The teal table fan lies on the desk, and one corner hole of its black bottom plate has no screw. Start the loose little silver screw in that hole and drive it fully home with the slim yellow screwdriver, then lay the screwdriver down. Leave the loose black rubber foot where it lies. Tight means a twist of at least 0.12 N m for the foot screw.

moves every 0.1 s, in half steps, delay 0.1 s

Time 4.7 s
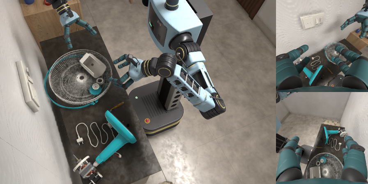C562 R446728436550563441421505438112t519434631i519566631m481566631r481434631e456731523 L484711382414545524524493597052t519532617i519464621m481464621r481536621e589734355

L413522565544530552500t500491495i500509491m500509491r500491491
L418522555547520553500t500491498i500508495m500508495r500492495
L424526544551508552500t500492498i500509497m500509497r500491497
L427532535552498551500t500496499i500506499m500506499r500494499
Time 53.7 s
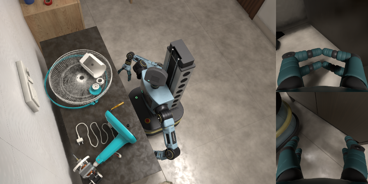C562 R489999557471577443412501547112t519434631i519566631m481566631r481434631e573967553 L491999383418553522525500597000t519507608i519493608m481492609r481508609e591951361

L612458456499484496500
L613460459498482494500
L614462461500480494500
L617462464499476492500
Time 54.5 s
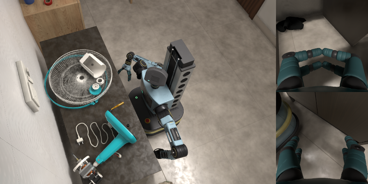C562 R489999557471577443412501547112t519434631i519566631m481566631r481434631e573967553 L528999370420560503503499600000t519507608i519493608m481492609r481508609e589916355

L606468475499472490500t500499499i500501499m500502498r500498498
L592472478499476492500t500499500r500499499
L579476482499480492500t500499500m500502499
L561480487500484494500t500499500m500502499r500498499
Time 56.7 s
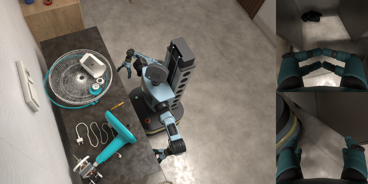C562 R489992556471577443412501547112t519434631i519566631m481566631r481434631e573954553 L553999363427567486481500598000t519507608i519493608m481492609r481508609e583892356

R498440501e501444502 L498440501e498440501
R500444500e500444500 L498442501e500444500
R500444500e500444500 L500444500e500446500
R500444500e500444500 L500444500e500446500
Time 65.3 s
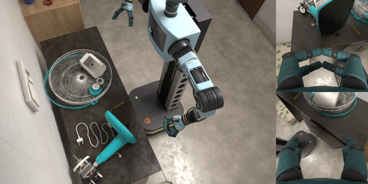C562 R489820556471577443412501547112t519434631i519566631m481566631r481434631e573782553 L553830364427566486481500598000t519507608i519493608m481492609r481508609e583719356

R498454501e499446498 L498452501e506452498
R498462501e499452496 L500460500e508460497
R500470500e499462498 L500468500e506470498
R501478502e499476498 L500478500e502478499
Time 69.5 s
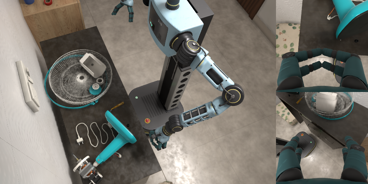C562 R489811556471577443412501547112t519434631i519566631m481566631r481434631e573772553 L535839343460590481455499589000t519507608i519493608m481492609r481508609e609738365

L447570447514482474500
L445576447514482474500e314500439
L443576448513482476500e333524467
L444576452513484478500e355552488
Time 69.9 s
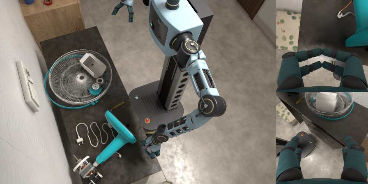C562 R489811556471577443412501547112t519434631i519566631m481566631r481434631e573772553 L528851334476596485446500584000t519507608i519493608m481492609r481508609e579736353

L450574461512486481500e385568505
L461572469510490486500e414578516
L474566482507492491500e444576522
L486558490e463566522
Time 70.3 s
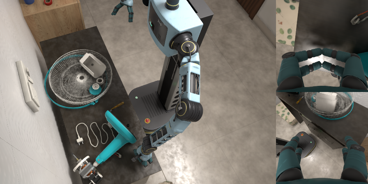C562 R489811556471577443412501547112t519434631i519566631m481566631r481434631e573772553 L520863328487599490440500580000t519507608i519493608m481492609r481508609e563747355

L496546495501498497500
L499532498
L502520499
hold
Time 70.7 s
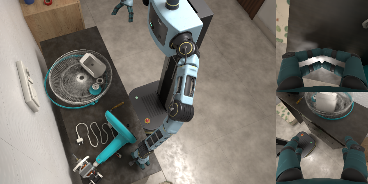C562 R489811556471577443412501547112t519434631i519566631m481566631r481434631e573772553 L519870327489599492439500579000t519507608i519493608m481492609r481508609e560753357

hold
hold
hold
hold
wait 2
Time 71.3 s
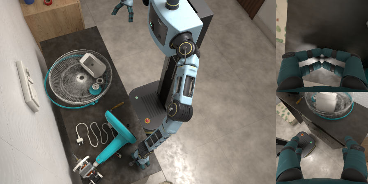C562 R489811556471577443412501547112t519434631i519566631m481566631r481434631e573772553 L519872327489599491439500579000t519507608i519493608m481492609r481508609e560755358

L500496500
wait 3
L501500502
L501504504
L501506504
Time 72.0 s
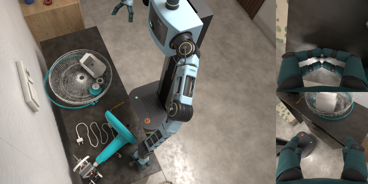C562 R489811556471577443412501547112t519434631i519566631m481566631r481434631e573772553 L519872327489599491439500579000t519507608i519493608m481492609r481508609e560754358

L501506504
L501506502
hold
L501504502
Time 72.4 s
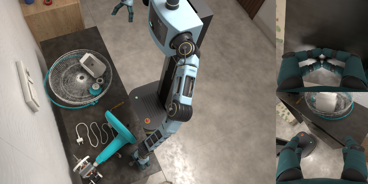C562 R489811556471577443412501547112t519434631i519566631m481566631r481434631e573772553 L519873327489599491439500579000t519507608i519493608m481492609r481508609e559755358

hold
L501504502
hold
L500504500
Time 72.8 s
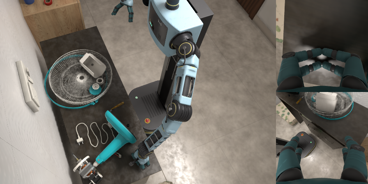C562 R489811556471577443412501547112t519434631i519566631m481566631r481434631e573772553 L519874327489599491439500579000t519507608i519493608m481492609r481508609e559756359

L500504500
hold
L501498502
hold
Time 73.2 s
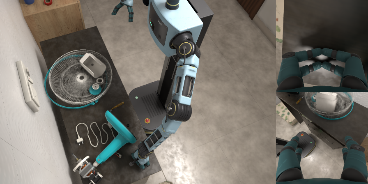C562 R489812557471577443412501547112t519434631i519566631m481566631r481434631e573772553 L519874327489599491439500579000t519507608i519493608m481492608r481508608e559757359

hold
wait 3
Lt500501500i500500499m500501499r500499499
Lt500504501i500497501m500498500r500502500
Lt500508501i500493501m500494500r500506500
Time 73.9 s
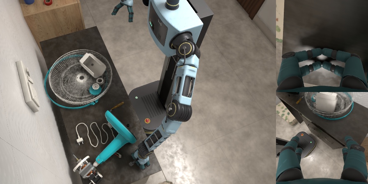C562 R489811556471577443412501547112t519434631i519566631m481566631r481434631e573772553 L519874327489599491439500579000t519507608i519493608m481492609r481508609e559756359

Lt500509500i500491501m500492500r500508500
Lt500506500r500507501
hold
hold
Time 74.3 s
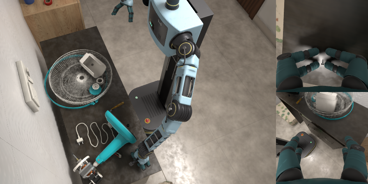C562 R489811556471577443412501547112t519434631i519566631m481566631r481434631e573772553 L519874327489599491439500579015t519516609i519484609m481485609r481515609e559756359

hold
Lr500502500
hold
Lr500502501
Lr500502501
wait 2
L500496500
L500492500
L500490500498500505500
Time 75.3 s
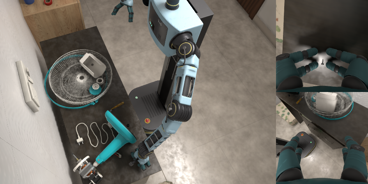C562 R489811556471577443412501547112t519434631i519566631m481566631r481434631e573772553 L519873327489599491439500579017t519516609i519483609m481484609r481518609e559756359

L501490502493500509500r500499500
L503492501488500515500
L503492501484502521500e524484491
L501492504481502524500e533488492
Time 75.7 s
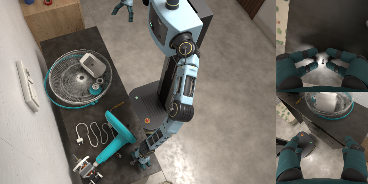C562 R489811556471577443412501547112t519434631i519566631m481566631r481434631e573772553 L519872326482597486439500579017t519516609i519483609m481484609r481517609e561753357

L501494508480502528500e554502497
L500494513481502530500
L500492511481504530500
L499490504480504528500e588536521
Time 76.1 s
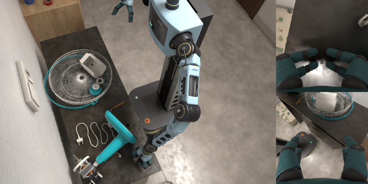C562 R489811556471577443412501547112t519434631i519566631m481566631r481434631e573772553 L519871328468592477440499580017t519516609i519483609m481484609r481517609e571755357

L494490502483504525500e581544530
L496490499484502521500e583554542
L496492499484502521500e588570562
L504490494480500522500e593582581
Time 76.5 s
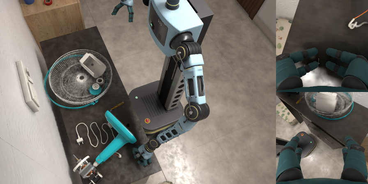C562 R489811556471577443412501547112t519434631i519566631m481566631r481434631e573772553 L516870330456585471442498581017t519516609i519483609m481484609r481517609e584763363

L513490489479498525500e587588600
L522490486477498525500e573586610
L526494489475498526500e554578610
L523496492477498525500e535566598
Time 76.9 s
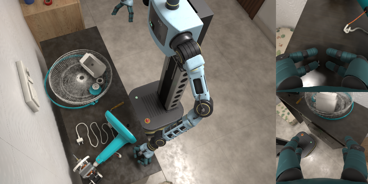C562 R489811556471577443412501547112t519434631i519566631m481566631r481434631e573772553 L517868328444575463443498582017t519516609i519483609m481484609r481517609e596775377

L516498498478498523500e521552582
L511498500483498519500
L507498502486498514500
L503500501
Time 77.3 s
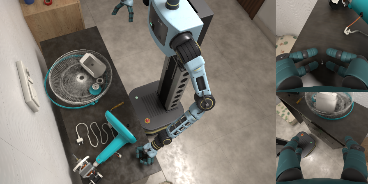C562 R489811557471577443412501547112t519434631i519566631m481566631r481434631e573772553 L519867328437564456443499582017t519516609i519483609m481484609r481517609e599782387

L500500500495500504500
hold
hold
hold
hold
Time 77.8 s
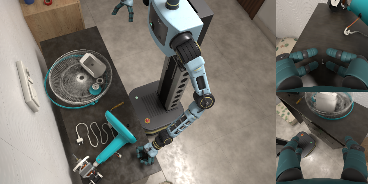C562 R489811557471577443412501547112t519434631i519566631m481566631r481434631e573772553 L519867328436562455443500582017t519516609i519483609m481484609r481517609e599783389

hold
L499500503
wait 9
L498498501501500502500
L495496504501502502500
L490494508501506504500
L486490509502508506500
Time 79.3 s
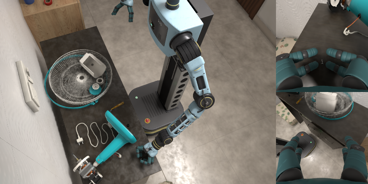C562 R489811557471577443412501547112t519434631i519566631m481566631r481434631e573772553 L519867328435562455443499582017t519516609i519483609m481484609r481517609e599783389

L484486510503508508500e505484477
L486482509501508508500e505480473
L490482508501506508500e506476470
L497484503e506472468
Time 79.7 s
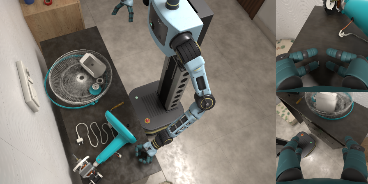C562 R489811557471577443412501547112t519434631i519566631m481566631r481434631e573772553 L516865330431560459446496584017t519516609i519483609m481484609r481517609e599781386

L506488498499498503500e505470466
L514492493497496499500e505470466
L522498490498494494500e504472469
L526502489499492492500e503476473
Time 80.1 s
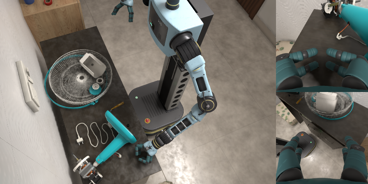C562 R489811557471577443412501547112t519434631i519566631m481566631r481434631e573772553 L517863330430558458447496585017t519516609i519483609m481484609r481517609e600775380

L526506491500492489500e503480480
L523506492e501484485
L516506496500496494500e501490491
L508502497e500494494
